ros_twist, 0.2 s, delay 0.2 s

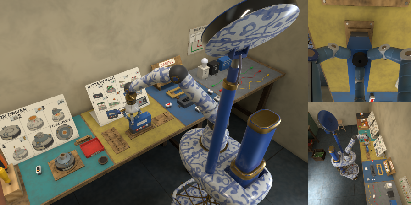R 493 283 118, 1 1 -100, 88 -48 0, 31, tips 0 -25 132, 20 11 132, -20 12 132. Base. Camera -491 800 1138, 64 -45 -62, -57 -82 0

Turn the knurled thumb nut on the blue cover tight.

twist: {linear: {x: 0.000, y: 0.001, z: 0.003}, angular: {x: -0.02, y: -0.03, z: 2.17}}
gripper: {position: 0.034}
thumb: {thumb_x: 0.000, thumb_y: 0.000, thumb_z: 0.000}
index: {index_x: 0.000, index_y: 0.000, index_z: 0.000}
middle: {middle_x: -0.004, middle_y: 0.002, middle_z: 0.005}
cmd_vel: {linear: {x: 0.000, y: 0.000}, angular: {z: 0.00}}
